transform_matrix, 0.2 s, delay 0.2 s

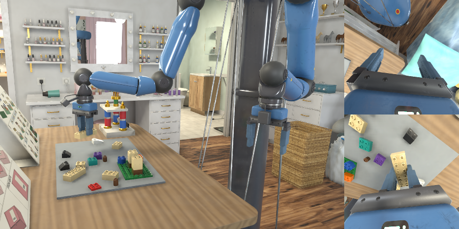R 439 -467 104, 0 0 -100, 20 -98 0, 30. L 250 220 154, 0 0 -100, 0 100 0, 94. Base. Camera 1091 535 424, -75 -62 -20, -64 77 3
right matrix: 0.981 0.196 -0.002 0.439 0.196 -0.981 0.003 -0.467 -0.002 -0.003 -1.000 0.104; gripper: 0.030
left matrix: -1.000 0.000 -0.001 0.250 0.000 1.000 0.000 0.220 0.001 0.000 -1.000 0.154; gripper: 0.094
base: 0.000 0.000 0.000

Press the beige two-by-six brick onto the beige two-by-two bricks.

right matrix: 0.977 0.214 -0.003 0.438 0.214 -0.977 0.003 -0.461 -0.002 -0.003 -1.000 0.105; gripper: 0.000
left matrix: -1.000 0.000 0.000 0.250 0.000 1.000 0.000 0.219 0.000 0.000 -1.000 0.155
